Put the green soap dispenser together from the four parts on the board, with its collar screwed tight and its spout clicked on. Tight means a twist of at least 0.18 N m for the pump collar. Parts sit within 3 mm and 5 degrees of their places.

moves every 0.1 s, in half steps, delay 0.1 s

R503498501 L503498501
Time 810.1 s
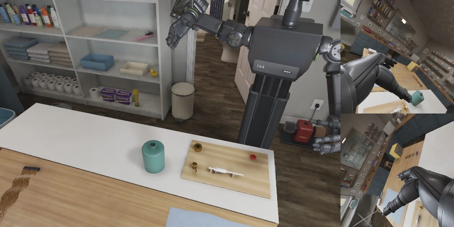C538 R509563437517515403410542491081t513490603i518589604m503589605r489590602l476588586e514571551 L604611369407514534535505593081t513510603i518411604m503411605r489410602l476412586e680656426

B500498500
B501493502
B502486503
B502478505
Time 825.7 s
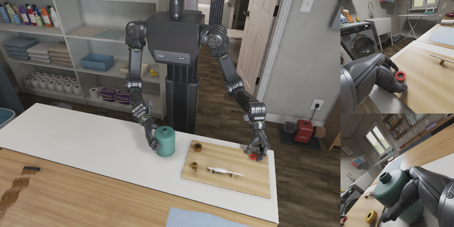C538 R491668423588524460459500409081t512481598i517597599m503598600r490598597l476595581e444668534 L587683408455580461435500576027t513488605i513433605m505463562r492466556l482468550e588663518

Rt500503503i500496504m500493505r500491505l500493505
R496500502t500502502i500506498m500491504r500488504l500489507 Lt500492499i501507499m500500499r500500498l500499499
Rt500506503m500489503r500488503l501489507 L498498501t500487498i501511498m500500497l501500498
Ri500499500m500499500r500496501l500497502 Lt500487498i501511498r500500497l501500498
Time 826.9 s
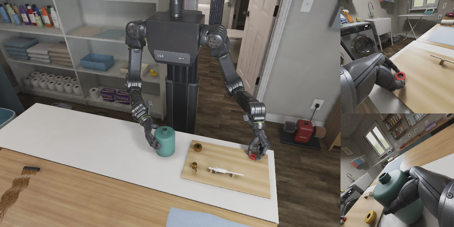C538 R491669423588524460459500409081t512491603i517592603m503589605r490589602l476585587e444668534 L587683408455580461435500576013t513478604i513443605m505463555r492466551l482466545e588663518

L499494503
L497478504
L493456504498502501500
L478428504498510501500
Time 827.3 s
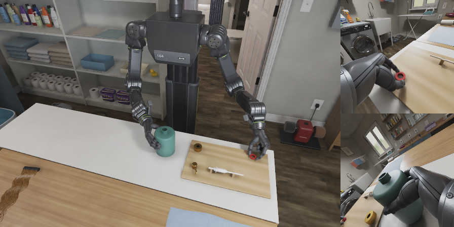C538 R491669423588524460459500409081t512491603i517592603m503589605r490589602l476585587e444668535 L587683408455580461435500576013t513478604i513443605m505463556r492466550l482466545e588663518

L459410507500520500500
L434400510500530500500
L413400514500538500500t500495499i501505499r499499499
L395410514500542500500t500494499i501506499l500499499e540472463
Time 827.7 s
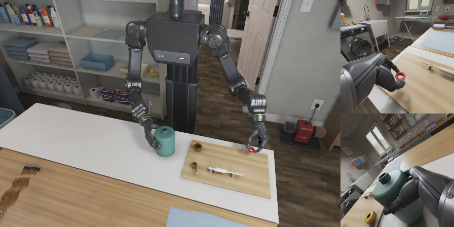C538 R491669423588524460459500409081t512491603i517592603m503589605r490589602l476585587e444668535 L581671409452580464441500580013t513478604i513443605m505463556r492466550l482466545e591661515

L381424516500542500500t500492499i501508499m500500499r500499498e560456459
L373438518500542500500t501491498i501509498m500499498l500499498e563450456
L368446521501542502500t501490498i501510498r500499498e560446446
L366452522501544502500e544450436
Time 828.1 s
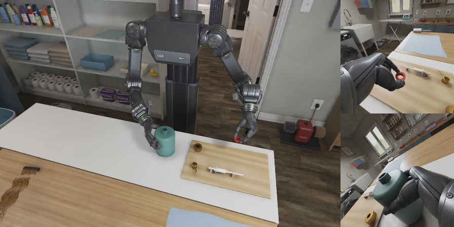C538 R491669423588524460459500409081t512491603i517592603m503589605r490589602l476585587e444668535 L564658411446580475459501591012t512478604i513443605m505463555r492465549l482465544e599656509

L363454521501544502500t501489497i501512497m500500499e534450425
L363460521501544502500i502512497e520454419
L361462522501544502500e509454411
L361470522500542500500e491464411
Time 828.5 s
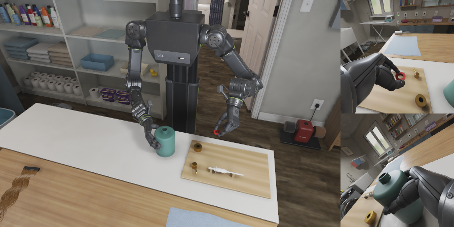C538 R491669423588524460459500409081t512491603i517592603m503589605r490589602l476585587e444668535 L543651414441580488481500598012t512477604i512444605m505462553r492464548l482465543e604648499

L359478523500542500500e466482414
L359490521501542502500
L360500520501542502500
L371506519499538503500
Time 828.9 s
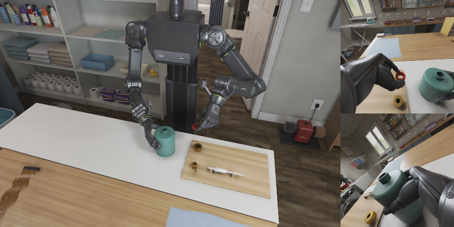C538 R491669423588524460458500409081t512491603i517592603m503589605r490589602l476585587e444667535 L522647418440580502503500600012t512477604i513444605m505462553r492464548l482465543e601645485

L385510516498534501500
L413508514498526501500
L438506510498520501500
L463504507
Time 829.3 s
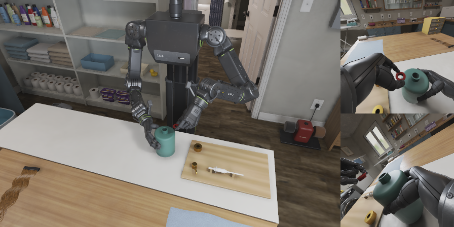C538 R491669423588524460459500409081t512491603i517592603m503589605r490589602l476585587e444667535 L503649420442580513521500598012t512477604i513444605m505462553r492464548l482465543e590647477

Lt502490498i501509497r500500499
L493500504t501494499i500506498
Lt501496500i500505499m500500501r500500501l500500501
Lm500501502l500501501
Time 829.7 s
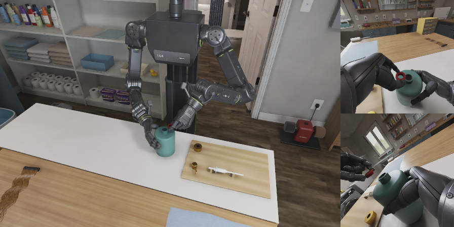C538 R491669423588524460459500409081t512491603i517592603m503589605r490589602l476585587e444667535 L499649421442580516526500596012t513478604i513444605m505462553r492464547l482465543e587648476

Lt501494499r500501502l500501502
Li501505499m500500502
hold
hold
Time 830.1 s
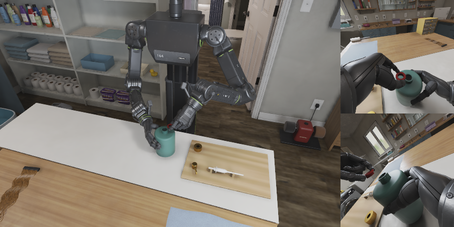C538 R491669423588524460459500409081t512491603i517592603m503589605r490589602l476585587e444667535 L499650421442580516526500596012t513478605i513443605m505463555r492465549l482466545e587648476

L483504506
L469508509
L461510511
L465508511
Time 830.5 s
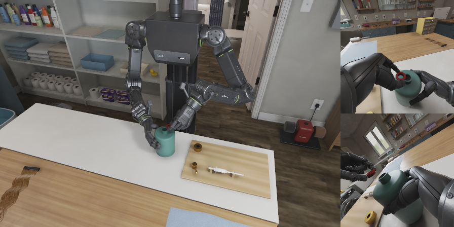C538 R491669423588524460459500409081t512491603i517592603m503589605r490589602l476585587e444667535 L497650421442580516526500596013t513478605i513443605m505463556r492465549l482466545e585649476

L477508507t500495499
L487506506
L495506503500500500500
L499506503
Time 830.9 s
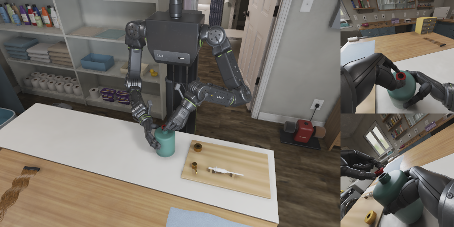C538 R491669423588524460459500409081t512491603i517592603m503589605r490589602l476585587e444667535 L493652422442580516526500596013t513478605i513443605m505463556r492465549l482466545e582650475

L501506502
L501506502
hold
L499504503
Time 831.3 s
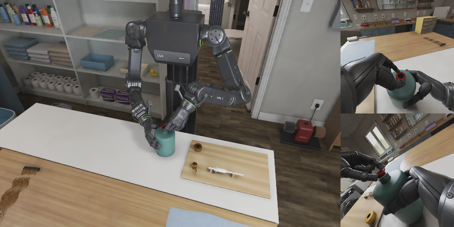C538 R491669423588524460459500409081t512491603i517592603m503589605r490589602l476585587e444667535 L492653422442580516526500596013t513478605i513443605m505463556r492465549l482466545e582651476

hold
hold
hold
hold
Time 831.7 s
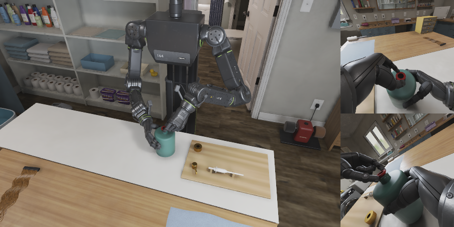C538 R491669423588524460459500409081t512491603i517592603m503589605r490589602l476585587e444667535 L492654422442580516526500596013t513478605i513443605m505463556r492465549l482466545e582651476

L501502502
L501504502
hold
L499502503t499496499i500504499
Ri500494502 Lt500499500i500501500
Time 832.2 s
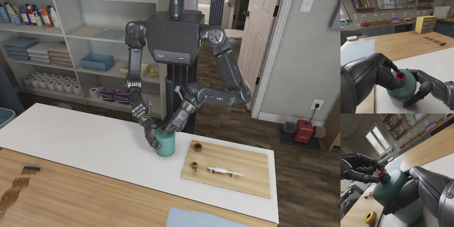C538 R491669423588524460459500409081t512491603i517592603m503589605r490589602l476585587e444667535 L493654422442580516526500596013t513478605i513443605m505463556r492465549l482466545e582651476

L499500503t500501500i500499500
Li500499500
Lt500502500i500498500
Lt500503500i500498500
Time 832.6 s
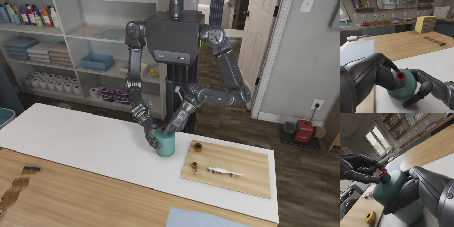C538 R491669423588524460459500409081t512491603i517592603m503589605r490589602l476585587e444667535 L492654422442580516526500596015t513479605i513442605m505463556r492465549l482466545e582651476

Lt500506500i500495500m500500501r500500501l500500501
Li500496500m500501504r500501503
Lt500503500r500501504l500500502
Lm500500504r500501504l500500502
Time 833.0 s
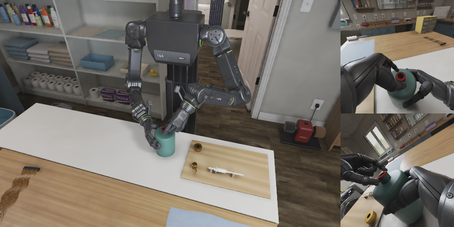C538 R491669423588524460459500409081t512491603i517592603m503589605r490589602l476585587e444667535 L492654422442580516526500596021t513484605i513437605m505463557r492466551l482466546e582651476

L499496503t500501500i500498500m500500503r500500502
L501478502t500503500i500497500r500500502l501501503
L504456500501500497500e507474470
L517442489496500488500m500500501e523444446
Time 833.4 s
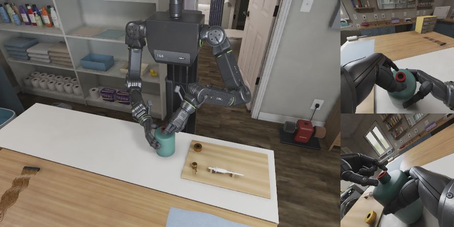C538 R491669423588524460459500409081t512491603i517592603m503589605r490589602l476585587e444667535 L492654422442580516526500596024t512486605i513435605m505463562r492466554l482466548e582651476

L533442477492500475500e538416432
L551462464489500465500e546402435
L563486456488502457500e549400445
L569506450488502453500e545404455
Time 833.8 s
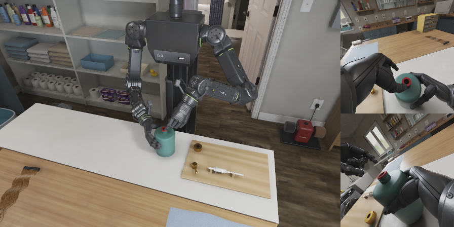C538 R491669423588524460459500409081t512491603i517592603m503589605r490589602l476585587e444668535 L496646419450586513526500596027t512488605i513434605m505464562r492466555l482467550e586641467

L573514448487502451500e537408462
L573516448487500451500e529416468
L573518448484500450500e522422473
L571520449484500450500e517426476
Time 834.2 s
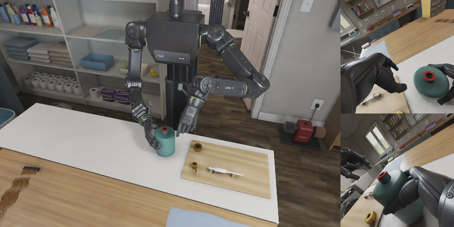C538 R491669423588524460459500409081t512491603i517592603m503589605r490589602l476585587e444668535 L508648411474596507528500596027t512488605i513434605m505463562r492466555l482467550e593626461

L571520449484500450500e509434478
L571520449487500451500e503438479
L569522450487502451500e499444480
L566526452486502449500e493452481
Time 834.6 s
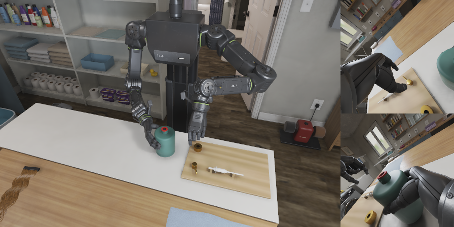C538 R491669423588524460459500409081t512491603i517592603m503589605r490589602l476585587e444668535 L520652403500600499528500596027t512488605i513434605m505463562r492466555l482467550e595615457

L561534456484502450500e486458480
L552544465484500450500e478464478
L542554472485500452500e469480477
L530560483487500455500e462492477
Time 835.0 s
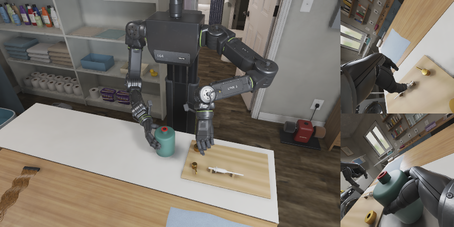C538 R491669423588524460459500409081t512491603i517592603m503589605r490589602l476585587e444668535 L531657395527596492529500596027t512488605i513434605m505463562r492466555l482467550e594608455

L520560490487502460500e460496477
L512550496489502470500
L506536499493502477500
L503520501
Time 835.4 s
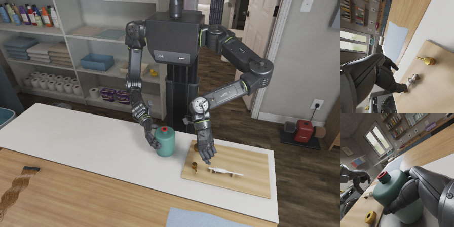C538 R491669423588524460459500409081t512491603i517592603m503589605r490589602l476585587e444668535 L535666392547587485529500596027t512488605i513434605m505463562r492466555l482467550e588607451

L501510502
hold
hold
hold
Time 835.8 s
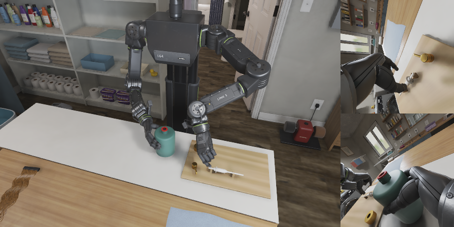C538 R491669423588524460459500409081t512491603i517592603m503589605r490589602l476585587e444668535 L536669392552584484530500596027t512488605i513434605m505463562r492466555l482467550e587608451

L511516499t500496500i500503500
L521532497500498500500t500497500i500502500
L526546494t501492499i501507499m500500499r500500499l500500499
L522548496t500497500i500503500m499500500r500500501l500500501
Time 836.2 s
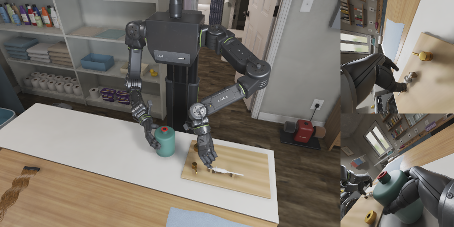C538 R491669423588524460459500409081t512491603i517592603m503589605r490589602l476585587e444668535 L538672391552584484529500596023t513485605i513436605m505463562r492466555l482467550e587609451

Ri501496502r499497501 L514544497t500496499i500504499m500500499r500499500l500501500
L509538500t500501500i499500500m500500501r500500501l500500501
L505524502498500501500t500501500
L502514504i500499501
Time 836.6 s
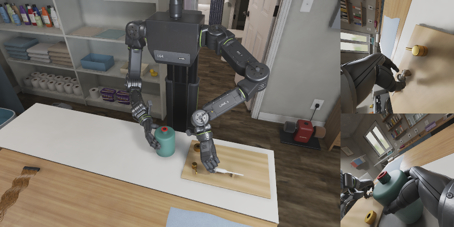C538 R491669423588524460459500409081t512491603i518594602m503589605r489589602l476585587e444668535 L540679390552584485529500596017t513482604i513440605m505464562r492466556l482467550e587612452

hold
Rr500498500 Lt500498500i500502500
Lt500495500i500506500
hold
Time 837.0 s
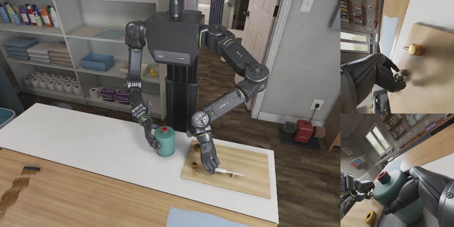C538 R491669423588524460459500409081t512491603i518594602m503589605r489589602l476585587e444668535 L540680391552584484529500596017t513481604i513439605m505464563r492466556l482467550e587613452

Lt500496500i500505500
Lt500496500i500506500
Li500506500
Lt500497500i501506500
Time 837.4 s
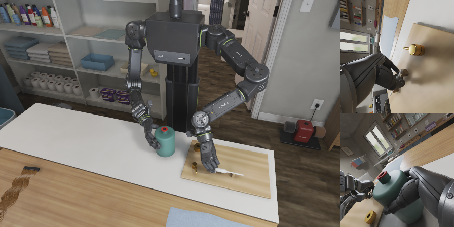C538 R491669423588524460459500409081t512491603i518594602m503589605r489589602l476585587e444668535 L540680391552584484529500596009t513476604i513446606m505464563r492466556l482467550e587613452

L501498502t499496500i500501499
Li500501499
Ri500493503r500497501 Lt500496500
Lt500496500
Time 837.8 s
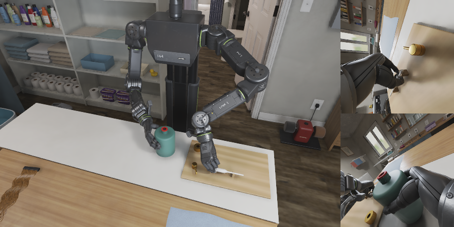C538 R491669423588524460459500409081t512491603i518594602m503589605r489589602l476585587e444668535 L540680390552584484529500596004t512472604i513447605m505463563r492466556l482467550e587613452

Lt501497499i501504499m500500499r500500499l500500499
Lt501495498i501507498m500500497r500500498l500500498
Lr500500497
Lt500494498i501508498m500500497l501500498
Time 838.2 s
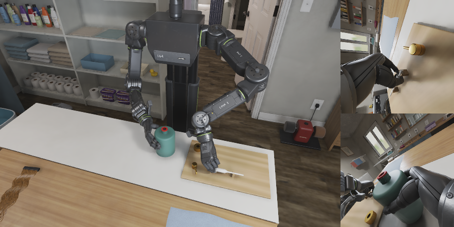C538 R491669423588524460459500409081t512491603i518594602m503589605r490588602l476585587e444668535 L541680390552584484529500596003t513471604i513448605m505463561r492466555l482467549e587613452

Lm500500497r500500497l501500498
hold
Lt501493498m500500497r500500498l500500498
Li501508498r500500498l500500498
Lm500500497r500500498
hold
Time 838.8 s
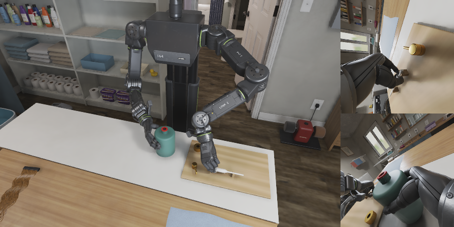C538 R491669423588524460459500409081t512491603i518594602m503589605r490588602l476585587e444668535 L541680390552584484529500596003t513471604i513449605m505463556r492467550l482467546e587613452

Li501508497m500500498r500499498l500499499
Lt501492498m500499498l500499499
L499494503i502509497l500499499
L499474503r499499499l500499499
L497450504500500504500l500499499
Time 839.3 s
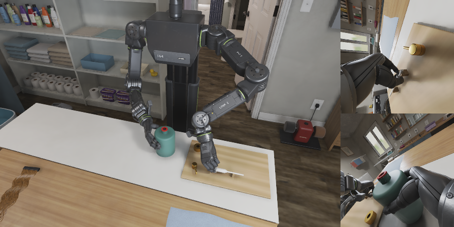C538 R491669423588524460459500409081t512491603i518594602m503589605r490588602l476585587e444668535 L541680390552584484529500596003t513471604i513449605m505462553r492466548l482466544e587613452

L495424507504500516500i501509497e527462505
L492406511508498530500t501491497r500499499
L488394512511498539500
L487392513512498547500t501489497i501510497r500499499l500500499
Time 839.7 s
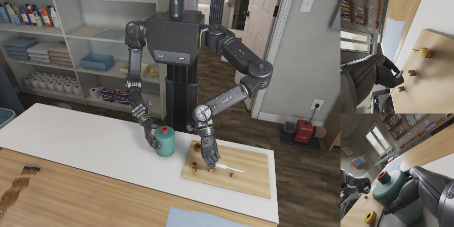C538 R491669423588524460459500409081t512491603i518594602m503589605r490588602l476585587e444668535 L540671391546587485528501596003t513471604i514449605m505462553r491465548l482465543e591608453

Rt501509502i499493502 L485392514513498549500t501489496i501511496
L483392515512498552500m500500499
L478396520512498552500i502511496
L471400523513498554500
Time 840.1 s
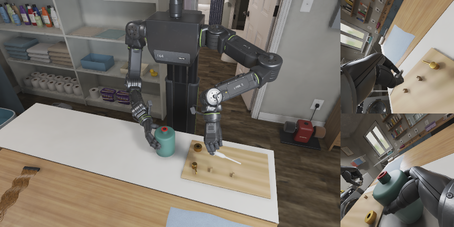C538 R491669423588524460459500409081t513491603i517592603m503589605r490589602l476585587e444668535 L537655393523597492527501596002t513471604i513449605m505462553r491464547l482465543e599602457

L463406529515498553500
L456410533515498553500e521476514
L449416536514498551500
L444420541512496552500
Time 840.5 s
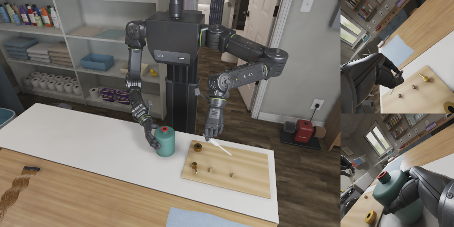C538 R491669423588524460459500409081t513491603i517591603m503589605r490589602l476585587e444668535 L531640397495600499525502597002t513471604i513450605m505462552r491464547l482465542e604598460

L442424544512496552500
L438430546513498554500
L436436547515498553500
L433446549515498553500
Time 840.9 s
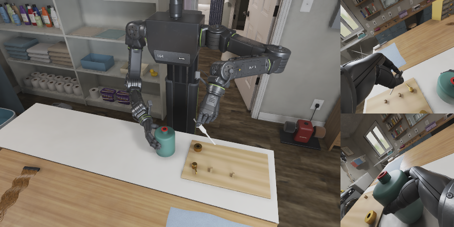C538 R491669423588524460459500409081t513491603i517591603m503589605r490589602l476585587e444668535 L521628403468595505523502597002t512471604i513450605m505462552r491464547l482465542e606596462

L429460551514498551500
L425474555512498552500
L421492557512498552500
Rt500509503m500496501r501497501 L421506557512498552500
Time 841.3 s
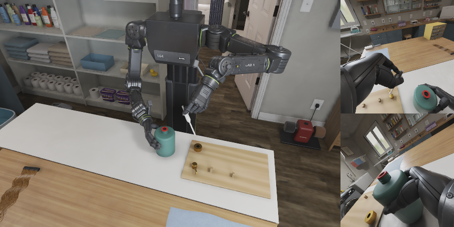C538 R491669423588524460459500409081t513491603i517591603m503589605r490589602l476585587e444668535 L510621411443582511521501598002t512471604i513450605m505462552r491464547l482465542e607598463

L425514555513498549500e492534497
L432516552511498544500e488532495
Ri501497502m500497501r500498501 L447512542508500534500e489532496
L463510529505500524500e489526496
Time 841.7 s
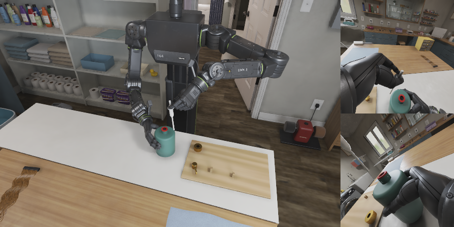C538 R491668423588524460459500409081t512489603i517591603m503589605r490589602l476585587e443667535 L497622419424563515520500598002t512471604i513450605m505462552r491464547l482465542e606603462

L478504518
hold
Ri500493502r500499500 L496500506502500504500
hold
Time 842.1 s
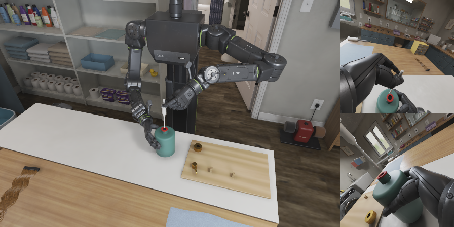C538 R490669423588524460459500409081t512489603i518594602m503589606r490589603l476585587e443667535 L492623423418555517520500598002t512471604i513450605m505462552r491464547l482465542e604606462

hold
hold
hold
L498500501502500499500
L498502501505500497500
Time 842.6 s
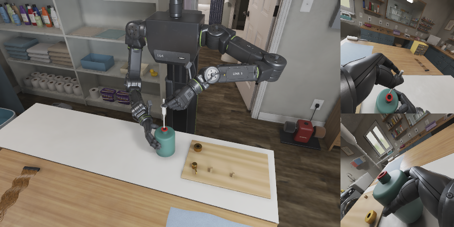C538 R491669423589524460459500409081t512489603i518591603m503589606r490590602l476585587e443667535 L492623423417554517520499598002t512471604i513450605m505462552r491464547l482465542e605606462

L498502501507500496500
L499504503509500496500t502489497
L499514503
L499526503505500497500
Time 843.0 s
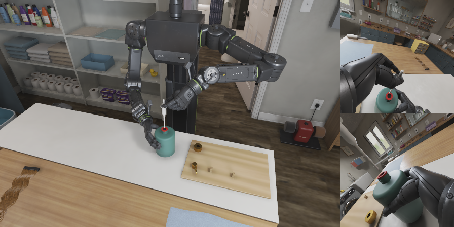C538 R491669423589524460459500409081t512489603i518591603m503589606r490590602l476585587e443667535 L492623423418554519520496598002t512471604i513450605m505462552r491464547l482465542e604606461

L499548503
Rt502512503i500497501m499497500r500498501 L499566503
L499578503
L499582503
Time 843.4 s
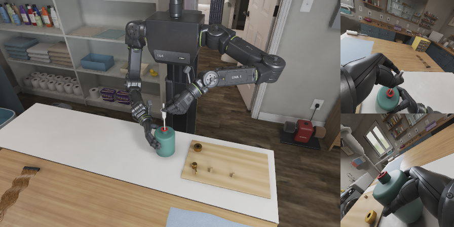C538 R491669423589524460459500409081t512489603i518591603m503589606r490590602l476585587e443667535 L492630423419555520520493598002t513471604i513450605m505462552r491464547l482465542e604608462

L499572503
L499560503
L501548502
L501542502
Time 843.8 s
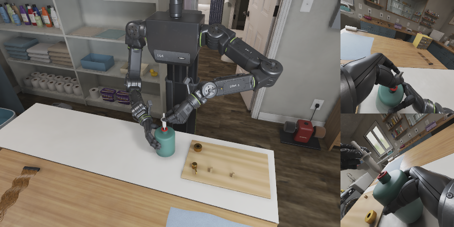C538 R491669423588524460459500409081t513491604i517591603m503589605r490590603l476585587e443667535 L492641423419555520520493598002t513471604i513450605m505462552r491464547l482465542e603613463

Ri500496502m500496501r500497500 L501540502
L499540503
L499536503t502488496e496512500
L499532503
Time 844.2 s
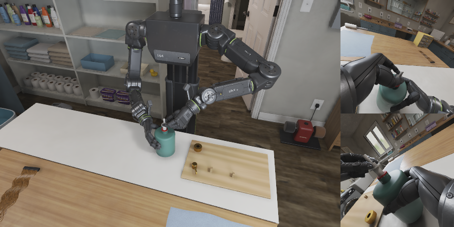C538 R491669423588524460459500409081t513491604i517593603m503589606r490589602l476585587e443667535 L492648423419555520520493598002t513471604i513450605m505462552r491464547l482465542e602617464

L499520503499500498500
hold
hold
hold
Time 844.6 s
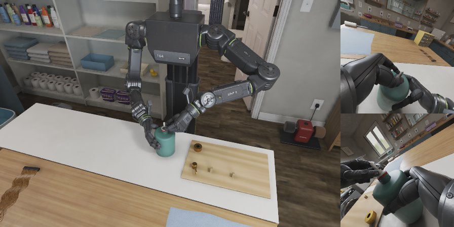C538 R491669423588524460459500409081t513491603i517593603m503589606r490589602l476585587e444668535 L492652423419555520520493598002t513471604i513450605m505462552r491464547l482465542e602618464

hold
Lt502491497i501508498
Rt500510502m501497500 L502496504t500497499i500503499
L512484501t500501500i500499500
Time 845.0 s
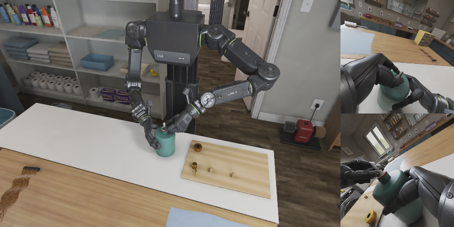C538 R491669423588524460459500409081t513491603i517593603m503589606r490589602l476585587e444668535 L492652423419555520520493598003t513471604i513449605m505462552r491464547l482465542e602618463

L523470497t500502500
L535448494498500492500t500502500i500498500
L543432492496502484500t500504500i500497500m500500501r500500501l500500501
L544422489494502474500t500509500i500491500m500501504r500501504l500501503
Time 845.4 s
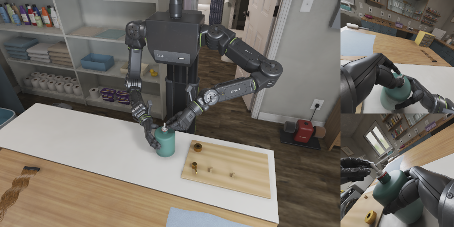C538 R491669423588524460459500409081t512491603i517593603m504589605r490589602l476585587e444668535 L496648422420557520519493598006t513473604i513448605m505462552r491464547l482465542e604615464

L541424493494504465500t500514500i500486500m500501503r500501503l501503503
L535432494494504465500t500517500i499482500m500501506r500502505l500501503
L528440497495504467500t500517500i499484500m500501506r500500503l500500502
L521454498495502476500t500511500m500500505r500500503l500500502
